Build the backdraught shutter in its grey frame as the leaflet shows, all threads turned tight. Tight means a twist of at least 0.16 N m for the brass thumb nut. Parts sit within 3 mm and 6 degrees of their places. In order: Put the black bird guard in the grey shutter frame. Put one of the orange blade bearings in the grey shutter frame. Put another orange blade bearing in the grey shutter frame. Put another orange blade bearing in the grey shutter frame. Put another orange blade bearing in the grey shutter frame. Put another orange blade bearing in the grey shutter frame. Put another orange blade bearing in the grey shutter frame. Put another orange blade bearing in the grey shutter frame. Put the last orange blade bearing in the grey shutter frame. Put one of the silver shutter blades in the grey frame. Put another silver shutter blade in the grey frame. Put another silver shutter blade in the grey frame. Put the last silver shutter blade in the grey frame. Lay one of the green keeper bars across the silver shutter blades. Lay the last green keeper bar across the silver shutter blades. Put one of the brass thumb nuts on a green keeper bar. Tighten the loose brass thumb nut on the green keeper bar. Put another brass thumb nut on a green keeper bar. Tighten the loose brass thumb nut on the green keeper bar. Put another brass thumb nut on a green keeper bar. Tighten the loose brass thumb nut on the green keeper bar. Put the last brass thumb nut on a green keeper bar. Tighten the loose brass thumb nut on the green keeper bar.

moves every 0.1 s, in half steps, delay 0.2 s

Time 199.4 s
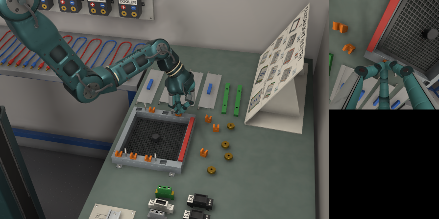C541 R503738522500600500403500524000t500494653i507504654m493504653e434680485

R496470498
hold
hold
hold
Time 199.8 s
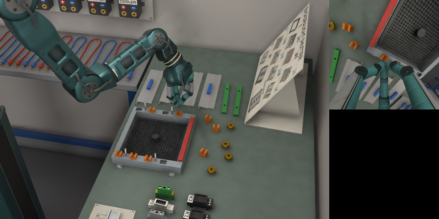C541 R502729522500600500403500524000t500494653i507504654m493504653e434679485

R500500500t500506497i492495496m506496496
Rt500505498i494496497m505497497
Ri494496496
Rt500505497m505497497
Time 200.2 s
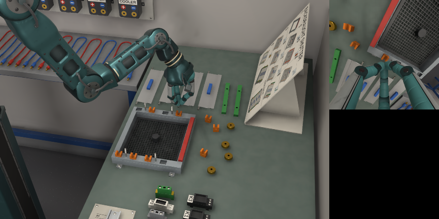C541 R502729522500600500403500524000t500494653i507504654m493504653e434679485

Rt500504497i494497496
hold
R504494493500502500500t500503498i495497497m504498497
R509484478500504500500t500495499i503502499m497502499
